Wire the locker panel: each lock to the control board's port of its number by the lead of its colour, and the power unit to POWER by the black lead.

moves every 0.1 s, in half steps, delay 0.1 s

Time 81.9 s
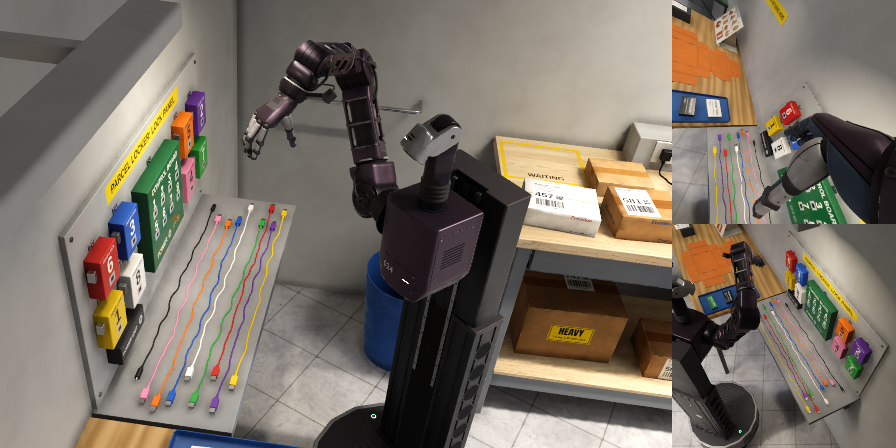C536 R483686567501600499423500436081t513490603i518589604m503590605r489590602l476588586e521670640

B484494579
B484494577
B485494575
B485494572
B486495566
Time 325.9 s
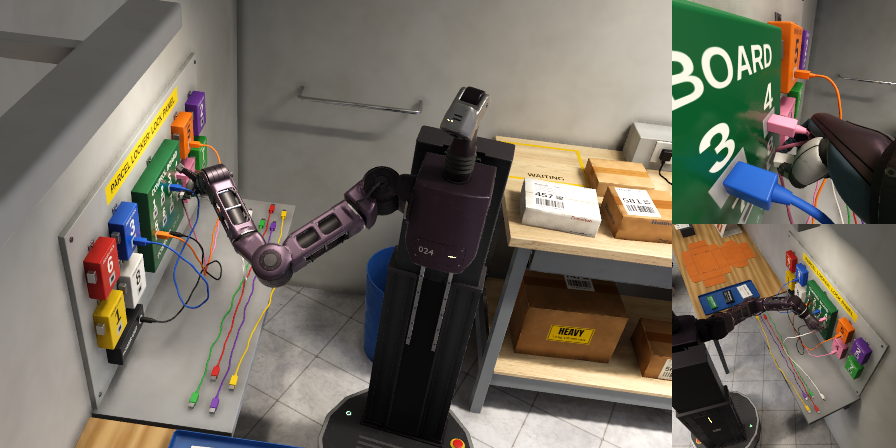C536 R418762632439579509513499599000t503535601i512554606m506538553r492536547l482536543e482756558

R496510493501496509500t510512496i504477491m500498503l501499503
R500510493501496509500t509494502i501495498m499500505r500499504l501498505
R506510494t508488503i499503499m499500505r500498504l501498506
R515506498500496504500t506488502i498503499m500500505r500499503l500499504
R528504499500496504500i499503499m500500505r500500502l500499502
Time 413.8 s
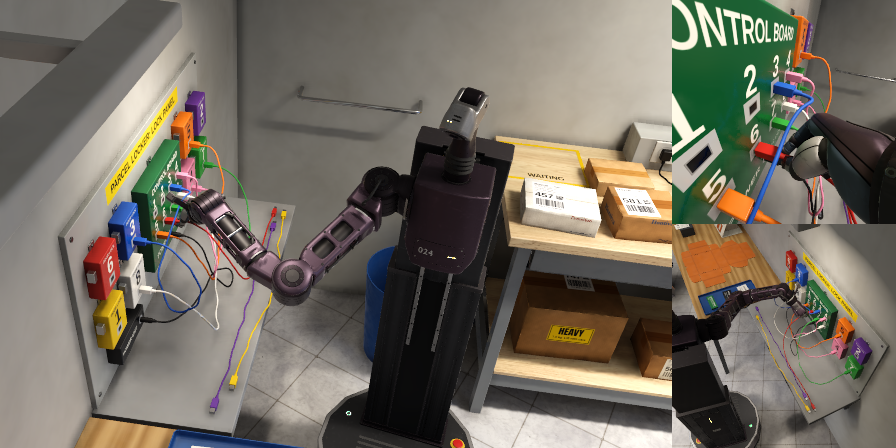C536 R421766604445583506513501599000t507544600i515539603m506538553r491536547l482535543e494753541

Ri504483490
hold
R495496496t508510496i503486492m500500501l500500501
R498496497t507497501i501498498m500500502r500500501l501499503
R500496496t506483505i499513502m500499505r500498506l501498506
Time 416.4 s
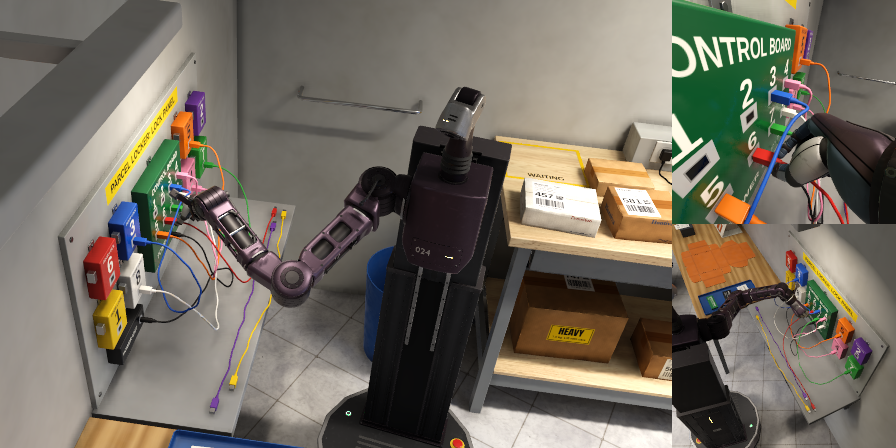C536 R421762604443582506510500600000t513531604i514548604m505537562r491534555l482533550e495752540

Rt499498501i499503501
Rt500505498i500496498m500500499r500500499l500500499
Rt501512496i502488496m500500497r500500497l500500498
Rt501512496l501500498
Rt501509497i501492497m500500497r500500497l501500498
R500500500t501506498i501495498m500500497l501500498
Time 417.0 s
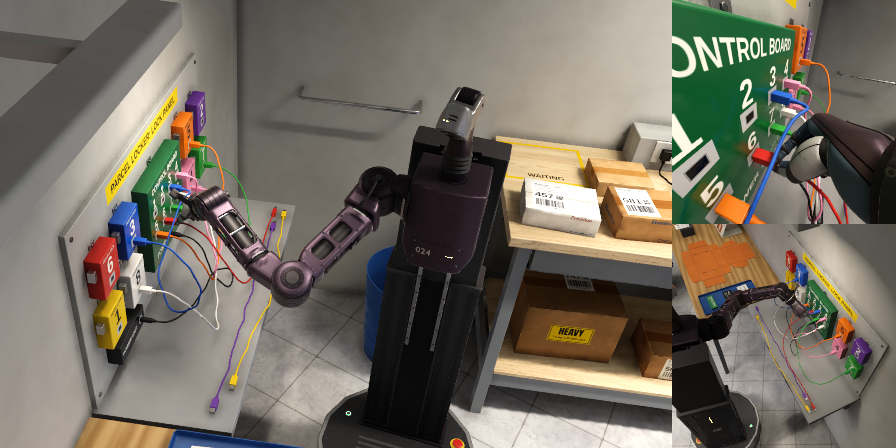C536 R421762604443582506510500600000t513533604i514546605m505537560r492534553l482533548e495752540

R498502501r500500498l500500498
R494504501m500500498r500501498
R488504500l500501499
R486504500
R481504500l500500501
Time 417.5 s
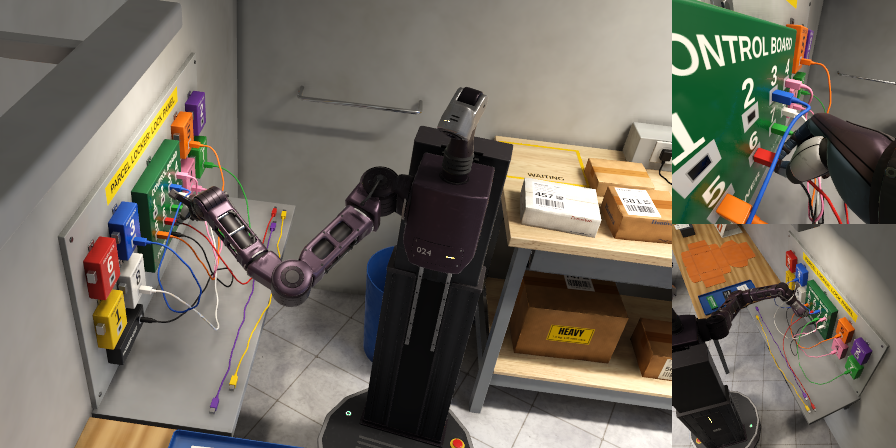C536 R421763604443582506510500599000t511533604i514547605m505537557r492534550l482534545e494752540

R478506499m500500501r500500501
R477506498
R478506495
hold
Rt502506498i501492498
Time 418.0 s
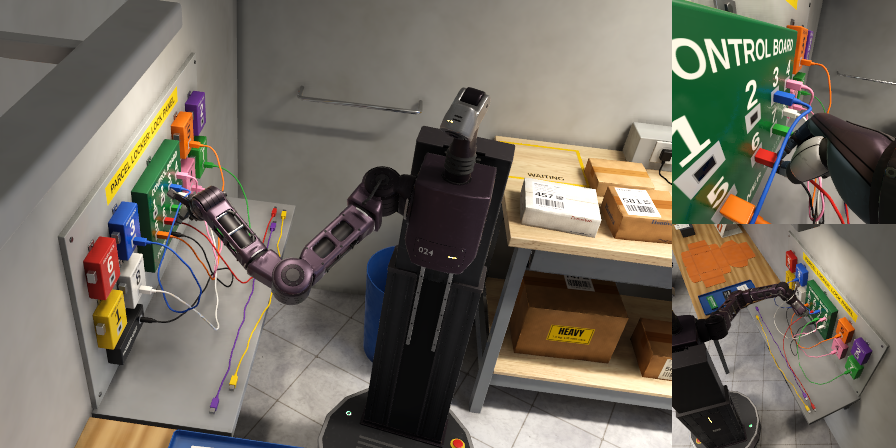C536 R420762604443582507511500599000t511534603i513548605m505537558r492534551l482534546e494752541

Rt503507498i502491497
Rt502506498i501492497
Rt502505499i501493498
Rt503506498i502492497
R482506497t503504499i501493498
R489504497t502498500i500499499m500500502r500500502l500500501
R501496497t502491501i500506500
R516484499t501488501i499509500l500500502
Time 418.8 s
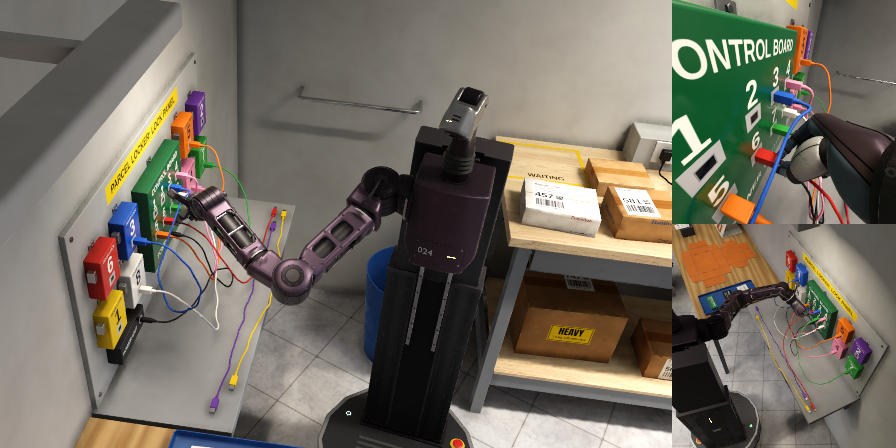C536 R420762603443582506510500599000t512531604i513549605m505537560r492534553l482534547e494752540

R532468499t501489501i499509501m500500502r500500502
R547454496t500495501
R552446496i500501500m500500502l500500501e514454470
R547442496r500500501e513444468
R546446495t500500499
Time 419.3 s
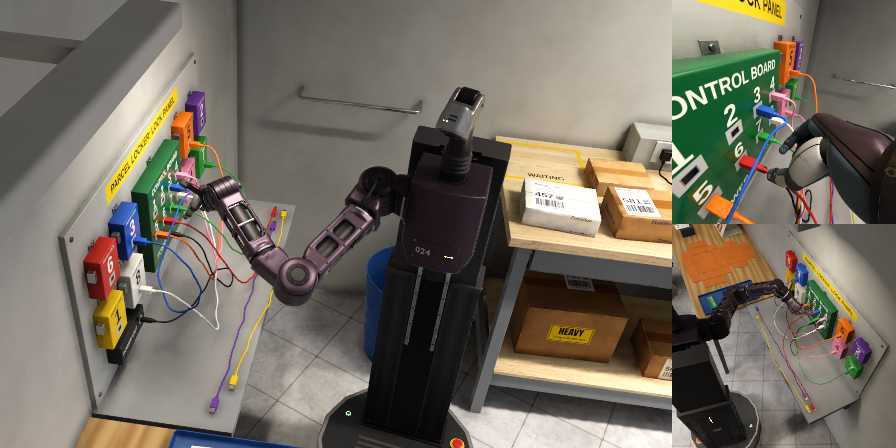C536 R430751603443582506510500600012t512522605i513557605m506537562r492534555l481534549e498743534

R555454494l501499501
R568466495
R584476495501500497500
R587492500501500494500
R579506510503498489500
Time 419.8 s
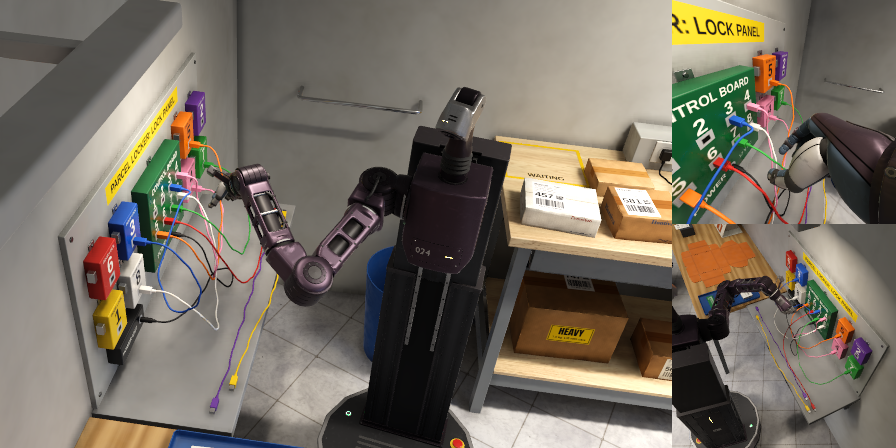C536 R448743601444582506509499600012t512522604i513557605m506537562r492534555l482533550e507740527

R560518524506496480500
R537526541509494473500
R523532552510492468500
R514534557513492464500
R511536559512492462500
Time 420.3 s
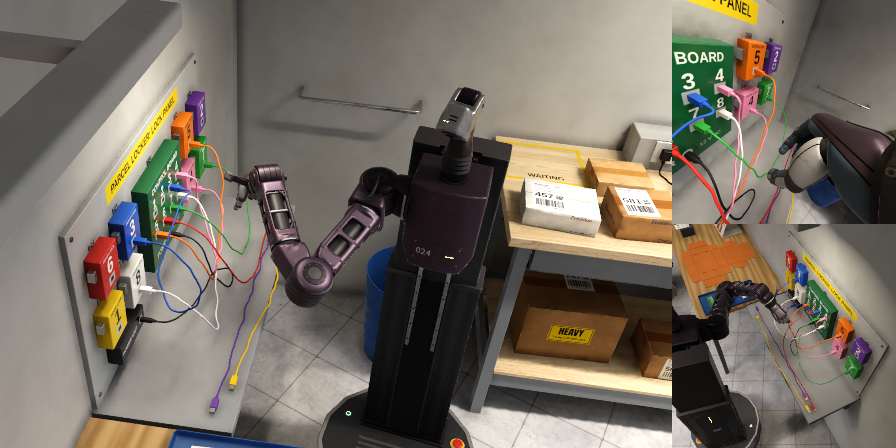C536 R458750612465593510502490599012t512522604i513557605m506537562r492534555l482533550e502741530

R509536560512492462500
R511536559511490465500
R511536559511488465500
R513538558512486467500
R515538559514482470500
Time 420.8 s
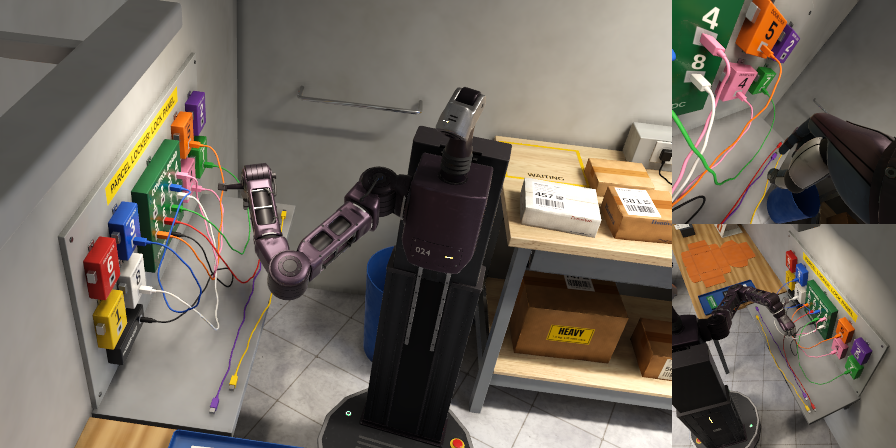C536 R461761628495598519487481597012t512522604i513557605m506537562r492534555l482533550e492746539

R519540557515478474500
R523540556514474477500
R523540556515470479500e494554539
R523540556515468479500
R525540555515468479500
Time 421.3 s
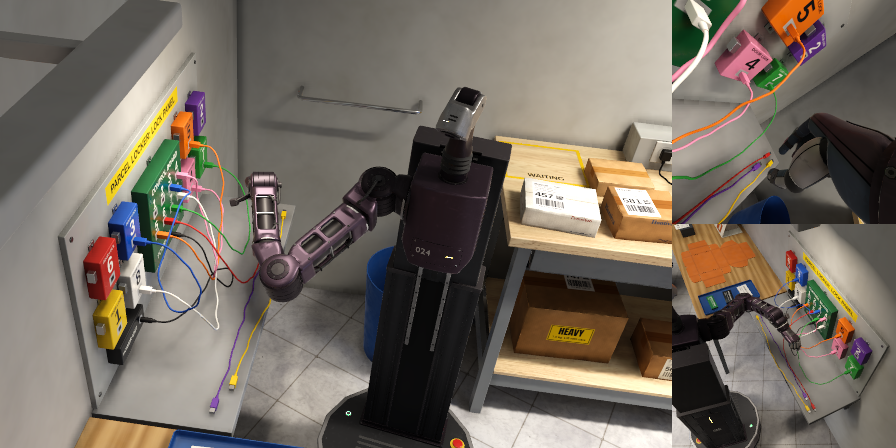C536 R466772643510594532460474588012t512522604i513557605m506537562r492534555l482533550e490758549

R526540557513468480500
R525540555513468480500
R525540555513470480500
R525540555516470481500
R525542555516468481500
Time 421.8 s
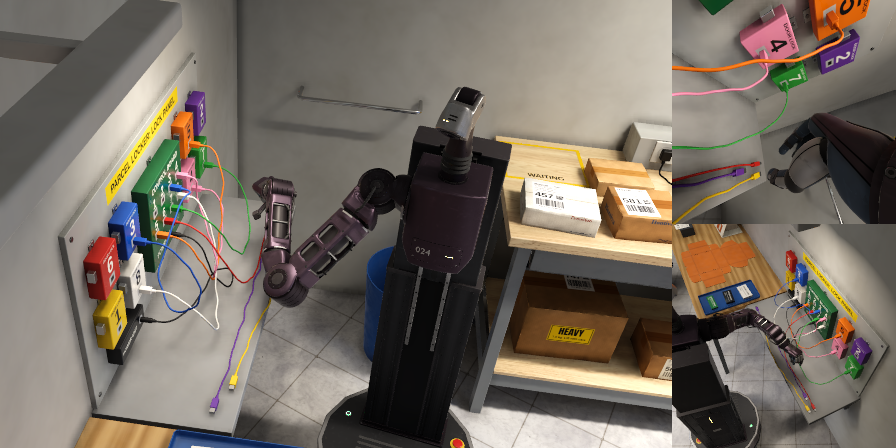C536 R473782659515587548433474569012t512522604i513557605m506537562r492534555l482533550e494775563

R523542556513468480500e553576573
R520540558513468480500e563576583
R516538563513468480500e567566588
R511538566512468481500
R503538573511468479500
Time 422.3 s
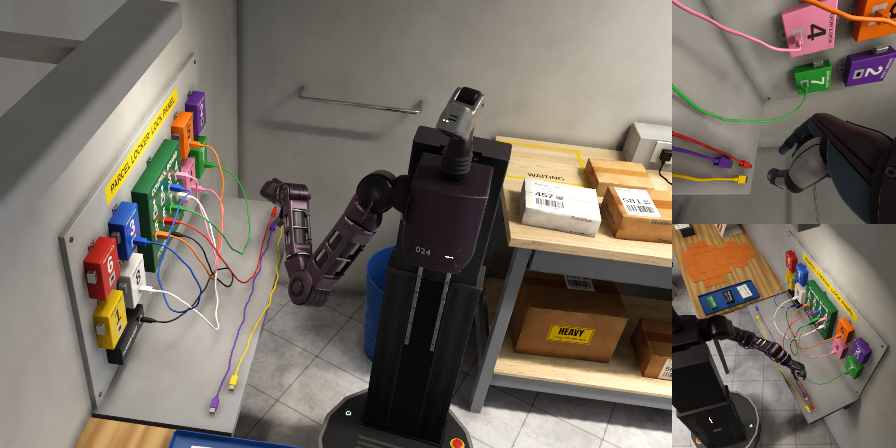C536 R477793675515577562412481544013t512522604i513557605m506537562r492534555l482533550e509793584

R498536579509466480500
R492534578507468481500
R490536575508468483500e559510598
R493538561508474486500e568506587
R497542544505482490500e560502566
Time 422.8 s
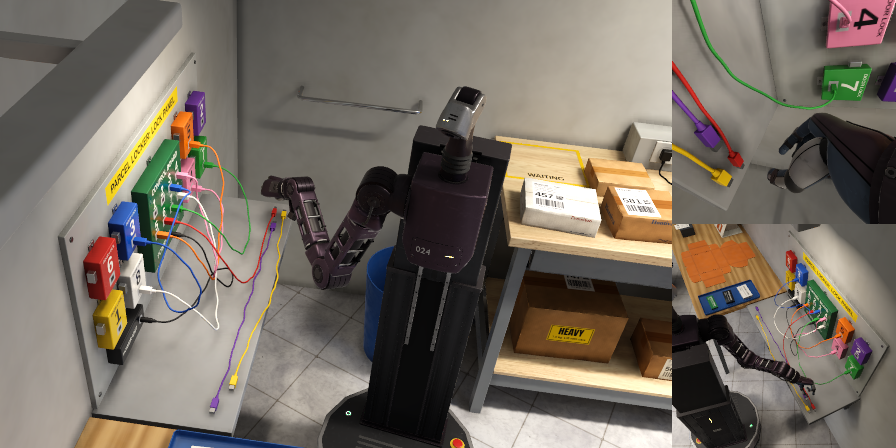C536 R475802696509570571402495517013t512522604i513557605m506537562r492534555l482533550e524797609

R497540525503488493500
R498532508
R499522498
R500512496
hold
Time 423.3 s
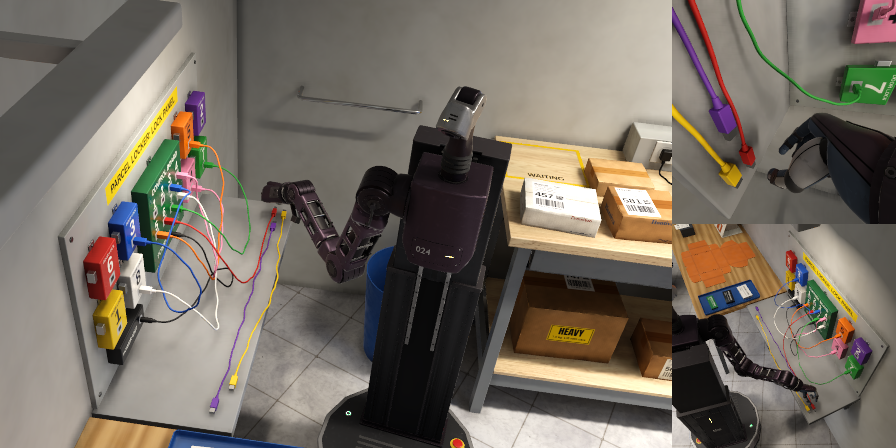C536 R475810699507569572401498512013t512522604i513557605m506537562r492534555l482533550e529798614

hold
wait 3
R500498496
hold
R500498496
hold
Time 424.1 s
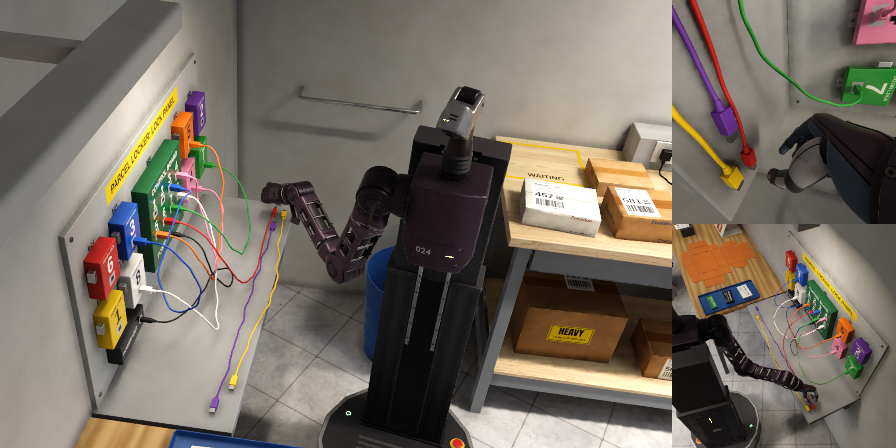C536 R475810699507569572401498512013t512522604i513557605m506537562r492534555l482533550e529798613

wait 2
R502508499
R501520502502500499500
R500532504
R501538506503500498500
R502536503
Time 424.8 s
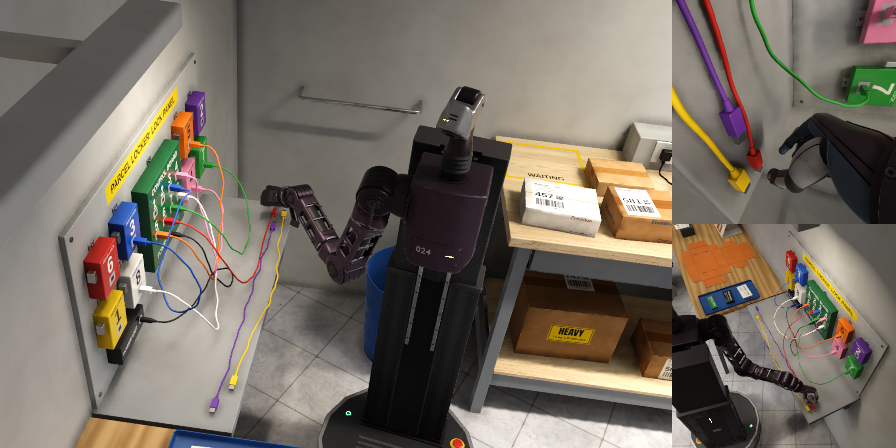C536 R474815700508569572401498512013t512522604i513557605m506537562r492534555l482533550e530798613

R503530501
R502522499
R502514499
R499506498
Re490500495
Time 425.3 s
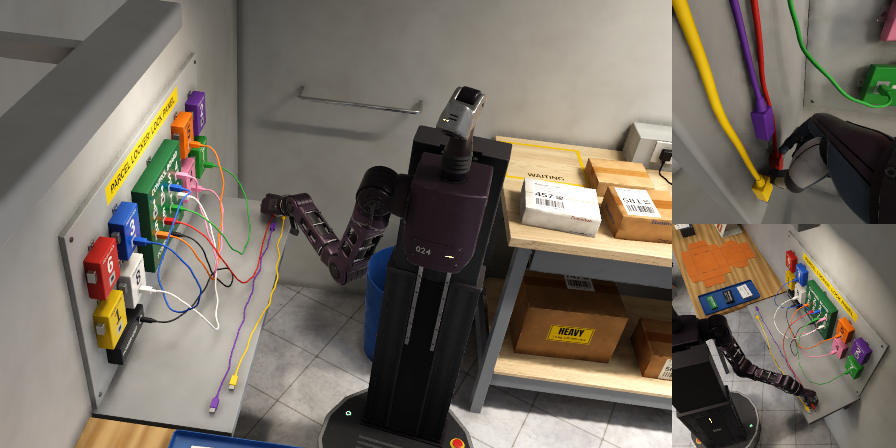C536 R475821701508568573401499512012t512522604i513557605m506537562r492534555l482533550e531798613

hold
Rt501504500i500496500
R503498498
Ri500496500
Rt500503500i500496500
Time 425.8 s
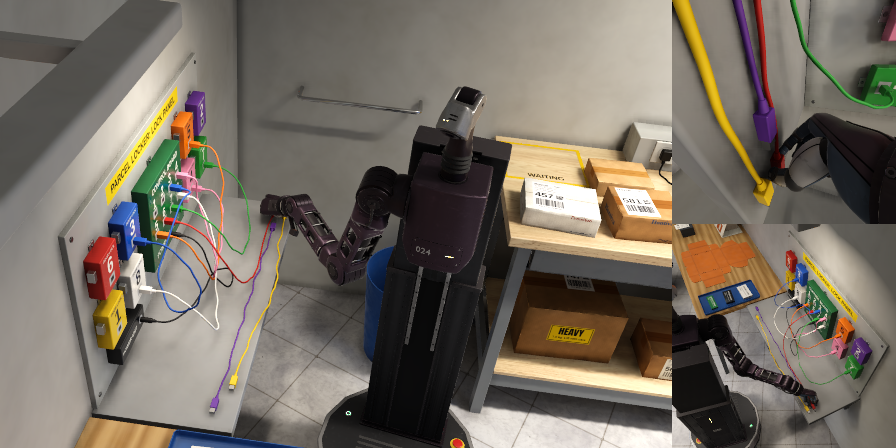C536 R475822700508568573401499512008t513525604i513553605m506537562r492534555l482533550e530798612

Rt500503500i501496500
Ri501496500
Ri500499500
Rt500503499i500496499
Rt501507498i501492497m500500497r500500498l500500498
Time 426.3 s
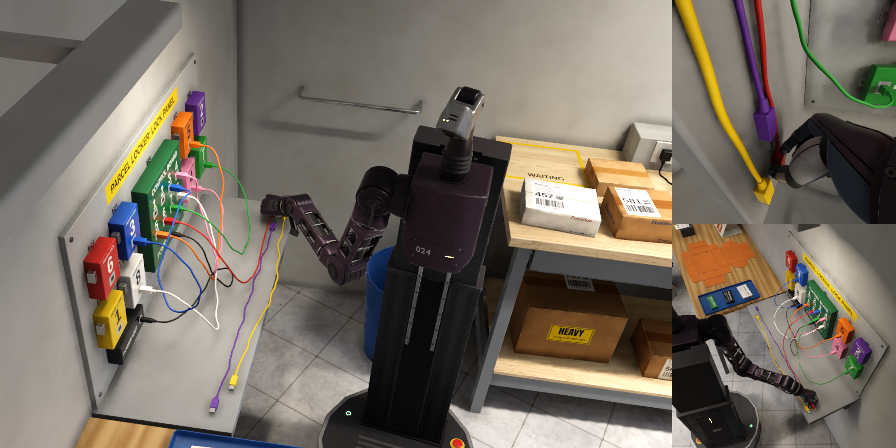C536 R475822701508568573401499512004t513527604i513550605m506537562r492534555l482533550e530798612

Rt501509497i502490496
Rt501510497r500500497l501500498
R501490497i501491497m500500497l501501498
R501480497r500500498
R501464497m500500497r500500498l500500498
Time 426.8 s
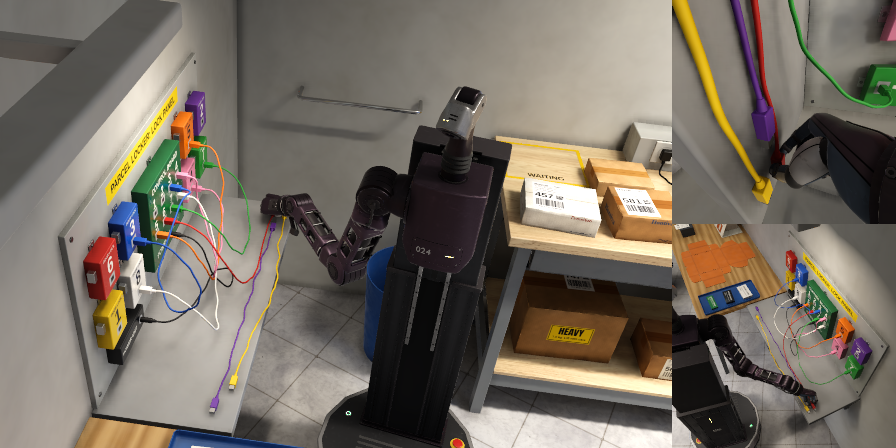C536 R475820700508568573401499512002t513528604i513549605m506537558r492534552l483533547e530798612

R500452493498498501500
R499442484498490504500m500500498r500500498l500500498
R499438475495484508500
R499438465492476510500m500500498r500500498l500501498e522498517
R497442457490470511500
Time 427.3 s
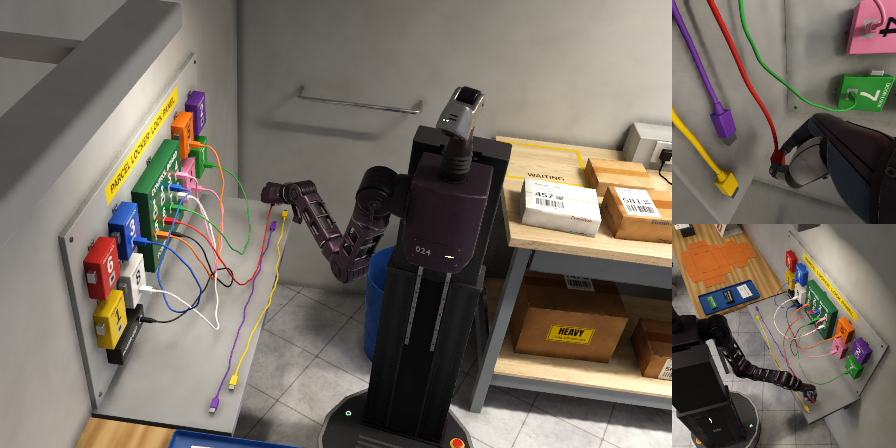C536 R474806696497571571400495501003t513528604i513549605m506537555r492534549l482534544e533798616

R495446451491466512500
R494448449490464514500m500501498r500501499l500501499
R494448449490462514500e545490538
R495448451488462515500e553484547
R495448451488464515500e535486537
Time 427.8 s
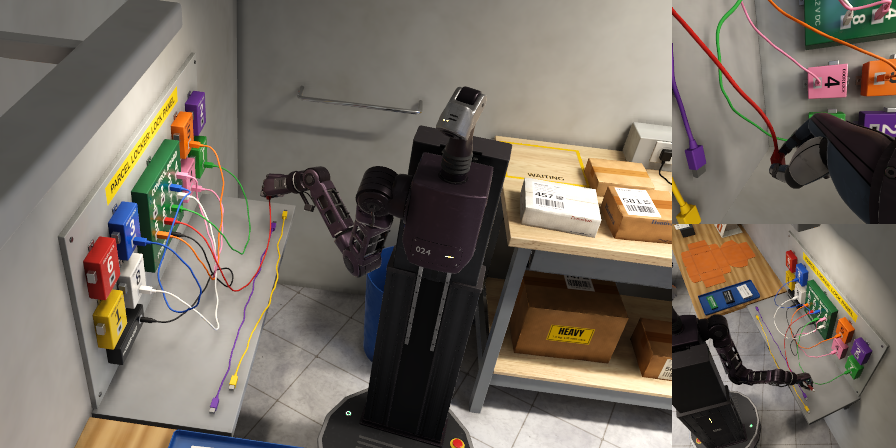C536 R471792683468574559406482472003t513528604i513549605m506538552r492535548l482535543e544796623

R494448449488464515500r499501499e514488527
R492448449490464514500e504488526
R493448450491462515500e511484533
R494446452488462515500e509482534
R494448452488462515500e511478536
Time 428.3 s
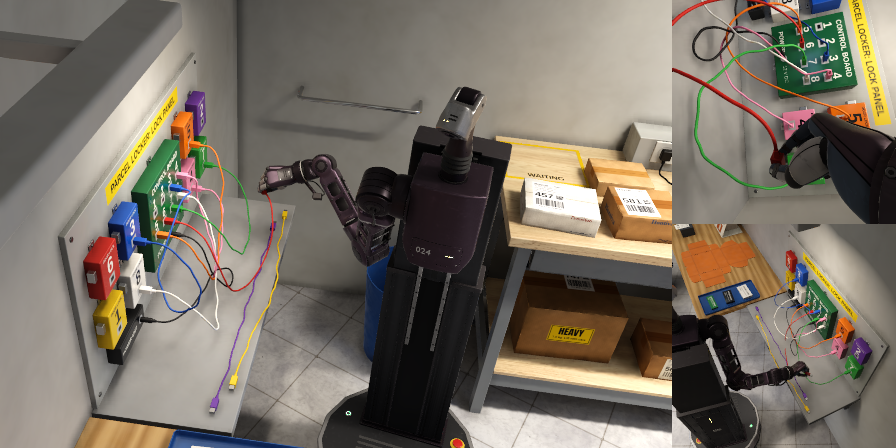C536 R468779670443573537423467446003t513528604i513549605m506538552r491536547l482535543e547792631

R491448451490464514500e511478536
R493450450490464514500e508478535
R492450449488464515500e509476537
R492452446487466513500e511474536
R491456437483468511500e510474531
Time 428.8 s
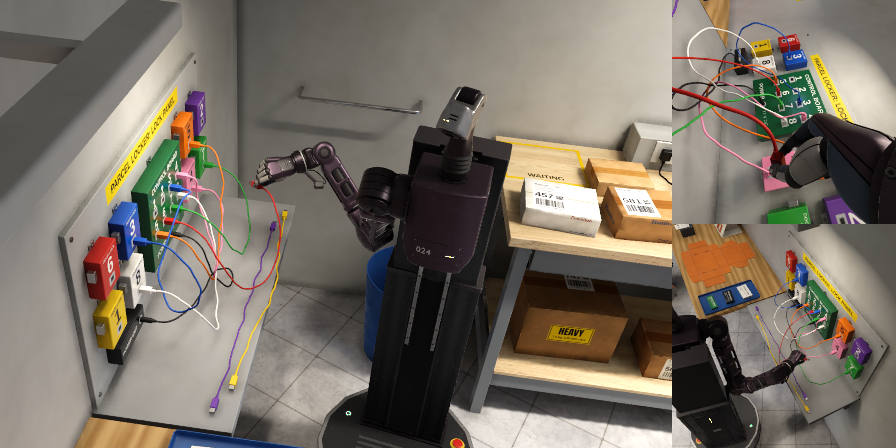C536 R465766657427568509448453429003t513528604i513549605m506538552r491536547l482535543e550786640

R490462424479470508500e508480524
R489466410475474506500e509486518
R488470401473478503500e496498505
R487472395472480501500
R487474392471480499500
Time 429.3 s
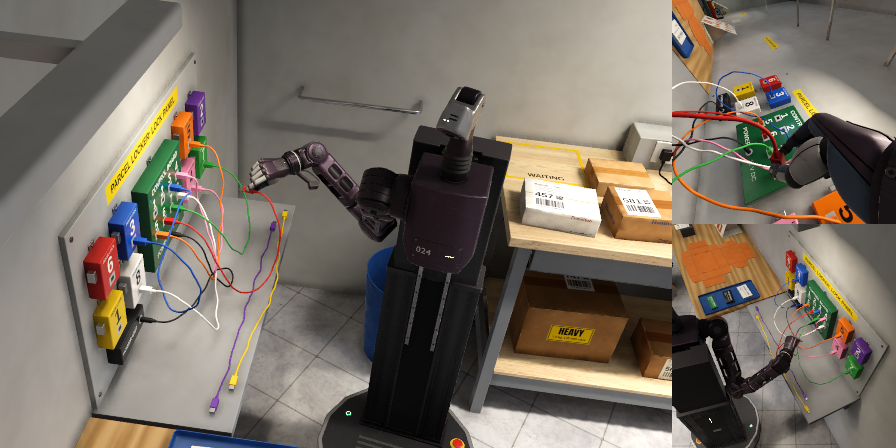C536 R462757633426563478465436431003t513528604i513549605m506538552r491536547l482535543e549784643

R486474391469480500500
R487474392469480500500e452530461
R487474392469480500500e447532453
R486474394471480499500e450526453
R487474392471480499500e453522451
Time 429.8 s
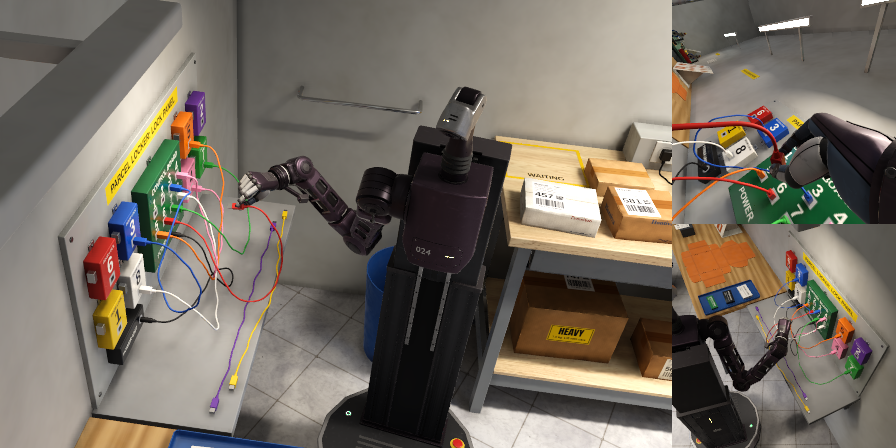C536 R458750605433554450476420446003t513528604i513549605m506538552r491536547l482535543e538791633

R487474392469480500500
R487476392469480500500
R484476392471480499500e460516452
R484478392472484501500e462514446
R483482400475488501500e465516437
